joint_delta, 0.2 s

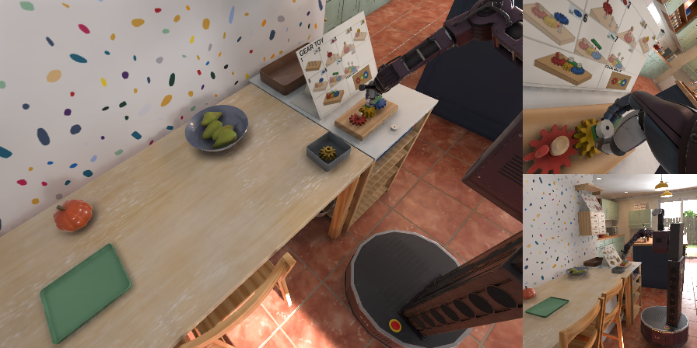R joints 101 25 -134 93 60 -66 123, 565 -162 97, 0 0 -100, 76 -65 0, 32, tips 12 17 105, 20 62 106, 5 61 105, -8 35 52, -18 34 47. Torso joints 628. Base. Camera 54 601 809, 54 -24 -81, -54 -83 -11

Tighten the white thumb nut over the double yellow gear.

R447626578551345633241499t500500500i500500500m500501500r500500502l500500500 T508 B500500500
